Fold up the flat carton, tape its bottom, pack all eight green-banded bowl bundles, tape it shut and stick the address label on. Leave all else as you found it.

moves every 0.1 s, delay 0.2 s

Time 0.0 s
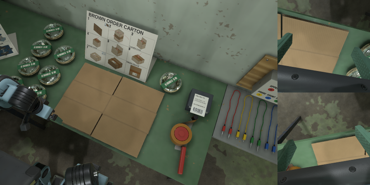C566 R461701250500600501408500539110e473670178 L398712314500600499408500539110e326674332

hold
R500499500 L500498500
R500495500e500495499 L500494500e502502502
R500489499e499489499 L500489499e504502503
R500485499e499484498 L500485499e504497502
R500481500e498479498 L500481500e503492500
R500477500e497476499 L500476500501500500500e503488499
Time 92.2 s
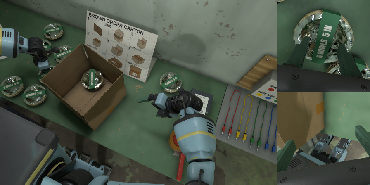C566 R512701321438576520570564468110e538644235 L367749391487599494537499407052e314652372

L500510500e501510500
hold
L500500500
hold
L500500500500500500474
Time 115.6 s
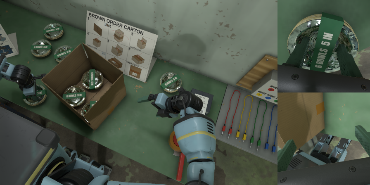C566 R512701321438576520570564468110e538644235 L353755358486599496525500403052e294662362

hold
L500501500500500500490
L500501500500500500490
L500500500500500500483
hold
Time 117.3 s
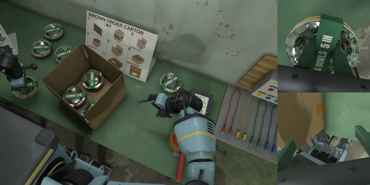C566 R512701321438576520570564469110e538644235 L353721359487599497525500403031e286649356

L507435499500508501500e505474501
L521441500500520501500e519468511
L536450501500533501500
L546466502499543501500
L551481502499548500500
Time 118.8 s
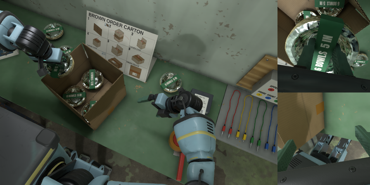C566 R512701321438576520570564469110e538644235 L418681360503599513404500528031e342629372

L553504499500549500500
L553504499500549500500
L552507498500549500500
L548507498501546499500
L530505499501529499500
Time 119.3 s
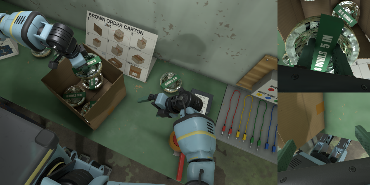C566 R512701321438576519570564468110e538644236 L447683360512599504464500593031e365635370

L511502501500511499500
hold
L498500501
hold
hold
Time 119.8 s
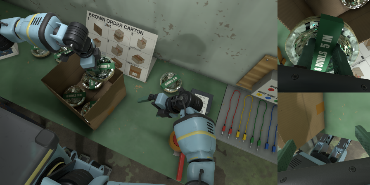C566 R511701321438576520570564469110e538644236 L454684360514599501489501599031e371637368

L501526500
L501551500500499500500
L500563500
L500560501
L500561500
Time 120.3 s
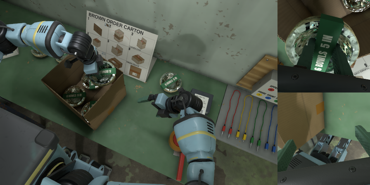C566 R512701321438576520570564468110e538644236 L455701360514599501488501599031e371646369

L501561500
L501560500e504528497
L500560500
L500558500
L501552500
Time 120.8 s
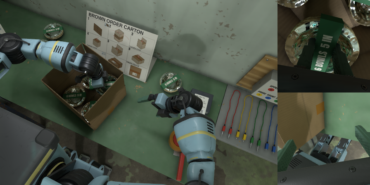C566 R512701321438576520570564468110e538644236 L455734359514599501488501599031e373663368

L500540500
L500526500
L500512500
hold
hold
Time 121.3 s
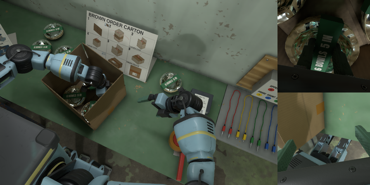C566 R512701321438576520570564469110e538644235 L455753359514599501488500599031e375673365

hold
L500500500500500500517
hold
hold
hold
hold
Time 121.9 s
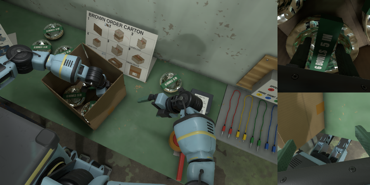C566 R512701321438576520570564468110e538644236 L455753359514599501488500599048e375673365

hold
L500485500
L500459500
L500439501
L499434500
L499434500
L500434499
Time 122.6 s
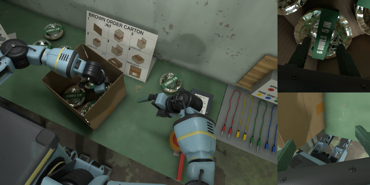C566 R512701321438576520570564469110e538644235 L455734360515599502488500599048e372661368

L500434499
L499434500
L495442505499492501500
L487455515498479503500
L479471525496467504500
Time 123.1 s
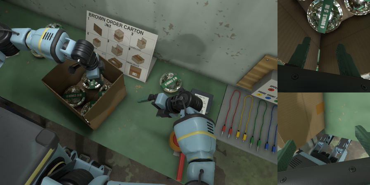C566 R512701321438576520570564469110e538644236 L454699360515599501487500599048e370643369

L474487531495458505500
L471498534494454505500
L470500535495452505500
L471500534495452504500
L472501533495452504500e481497504
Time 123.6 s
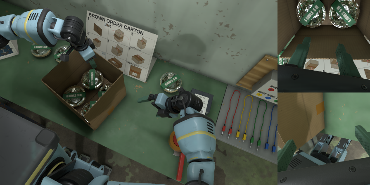C566 R512701321438576520570564468110e538644236 L442689374506600500426504567048e361638372

L471502534495452503500e480497504
L472501535496452502500
L472502535496452500500
L473503534497452499500
L473504535498452499500
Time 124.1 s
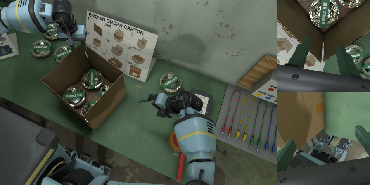C566 R512701321438576520570564469110e538644235 L426689392502600494401501484048e350638374

L473504535498452499500
L473504535498452499500
L473505536499452498500
L473512536499453499500e484502500
L473523535499453500500
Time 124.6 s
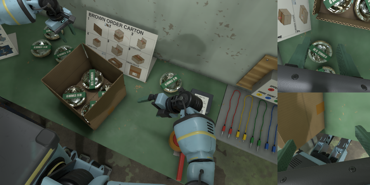C566 R512701321438576520570564469110e538644235 L411691411510599495452501412048e339640375

L475537532499457500500
L479551526499465501500
L483559522499471502500
L486561519500475503500
L490548513500482503500
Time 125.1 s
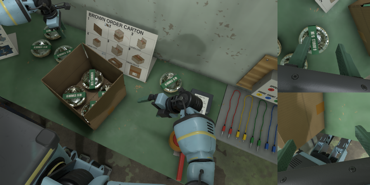C566 R511701321438576520570564468110e538644235 L398710427510600501526499403048e336649376

L496523506
L500504501501499500500
hold
hold
L490516497498500503504
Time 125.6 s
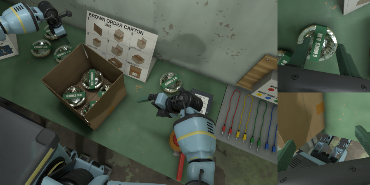C566 R512701321438576520570564469110e538644235 L394726432506600503546500411048e339655376

L480532495497499507500
L476540494496499508500
L480536494497500506500
L487534495498500504500
L492532498499500503500
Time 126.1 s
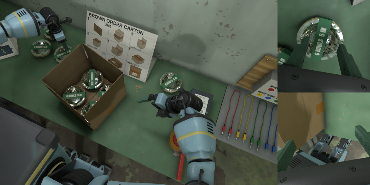C566 R512701321438576520570564468110e538644235 L386738429497600498547500412052e339662375

L497531499
L499528500
L500517500500500500500
L500505500
hold
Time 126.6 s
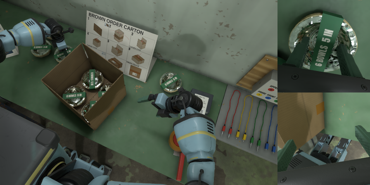C566 R512701321438576520570564468110e538644235 L383755428494600497546500411052e344671373

hold
L500500500500500500474
hold
hold
hold
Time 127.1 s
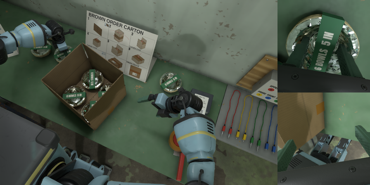C566 R512701321438576520570564468110e538644235 L383755428494600497546500411038e344671373

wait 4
L500496500
L500473500
L500448500
L499435501e483460505
L499435499
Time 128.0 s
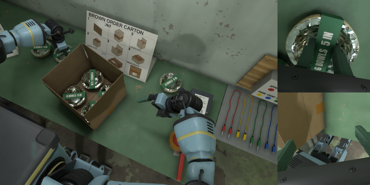C566 R512701321438576520570564468110e538644235 L384747428494600497546500411031e339664375

L499434499
L500435499
L501434499499502500500
L504436496500506501500
L511441488500517501500
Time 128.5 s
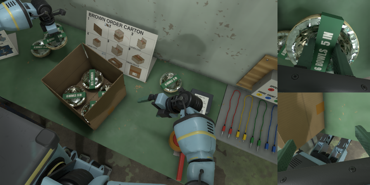C566 R512701321438576520570564468110e538644236 L384712428494600497546500411031e333645375

L521449479500530500500
L528464472500540500500
L531478469500545501500
L532489468500547501500
L533492467500548500500e510492499
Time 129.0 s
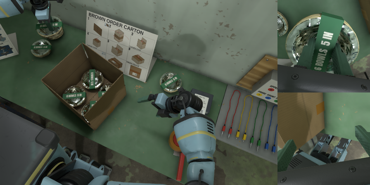C566 R512701321438576520570564469110e538644236 L393686419493600501498500400031e335634374

L533494467499547500500e511493498
L532494467499547500500
L533495468500547500500
L533498468500547500500
L533498467500547500500
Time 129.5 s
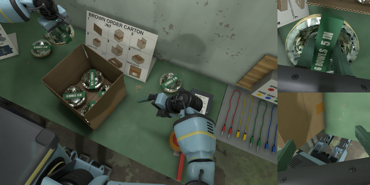C566 R512701321438576520570564469110e538644236 L411682401496600505421500439031e342632373

L533498467500548500500
L533499467500548500500
L533500466500548500500e525499496
L533501467500547500500
L533501467500547500500
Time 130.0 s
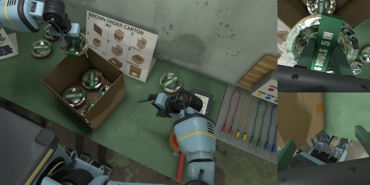C566 R512701321438576520570564468110e538644236 L429681384502600507403500523031e354632372

L533504466500548500500
L533505466500548500500
L533507466500548500500
L531506469501544500500
L519504480501528500500
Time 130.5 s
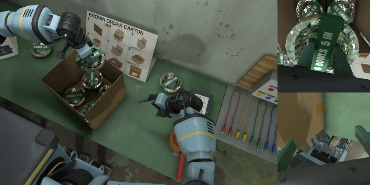C566 R512701321438576520570564468110e538644236 L447683366506600502456501590031e369635368

L507501493
hold
hold
L500527500
L500553500
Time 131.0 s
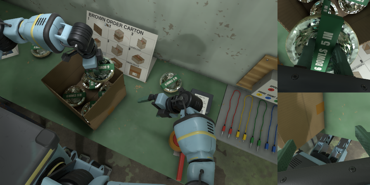C566 R511701321438576520570564469110e538644236 L454684359507600501488500599031e375636366

L500566501499500500500
L500564501e500531502
L500564500
L501562500
L502560500
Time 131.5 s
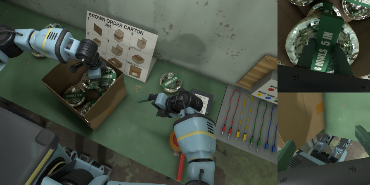C566 R512701321438576520570564468110e538644235 L454713359507600500488501599031e375653368

L505552501
L508537501
L508523501
L505511500
hold
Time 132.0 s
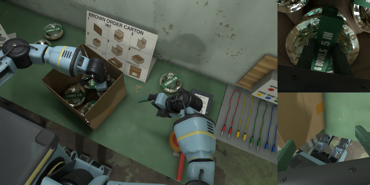C566 R512701321438576520570564468110e538644236 L457739359507600500488500599031e379666364

hold
hold
hold
L501500500500501500517
hold
hold
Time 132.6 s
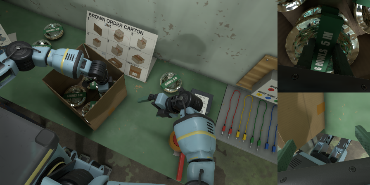C566 R512701321438576520570564468110e538644236 L457741359507600501488500599033e380666364

hold
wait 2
L500484500
L500457500
L500437500
L499433499
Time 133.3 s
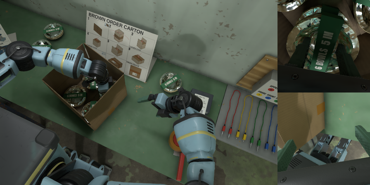C566 R512701321438576520570564468110e538644236 L458736359507600501489500599048e379662365

L499433499
L500433500
L493440505499494501500
L480450515499482502500
L465468527498470503500
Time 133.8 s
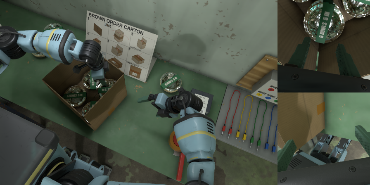C566 R512701321438576520570564468110e538644236 L457700360507600501488500599048e376643367

L453486537497461503500
L447497542496455504500
L446500542496453504500e455496511
L447500542496453504500e455496508
L447501541497453503500
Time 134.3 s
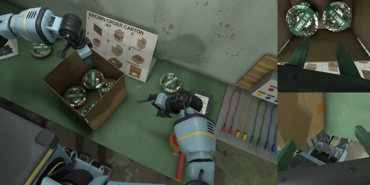C566 R511701321438576520570564468110e538644236 L435688377501600498429502571048e355638373

L447503541497453502500
L448502542497453501500
L448504543497453500500
L449506542498454500500
L450511541498455500500
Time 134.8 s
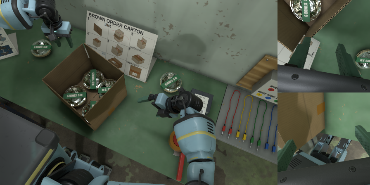C566 R512701321438576520570564469110e538644235 L406689399502600493400501490048e332639374

L451519541499455500500e470507496
L454529539499458500500e475510496
L457537536500461500500
L460542534501464501500
L461545533501465501500
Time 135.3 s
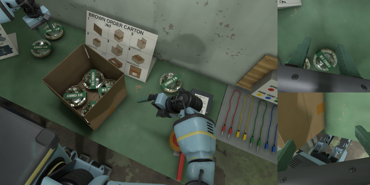C566 R512701321438576520570564468110e538644235 L380700420508599494440499420048e317645372

L462546533501466501500
L461546532500466501500
L470535525501473501500
L486517512501487501500
L498503503
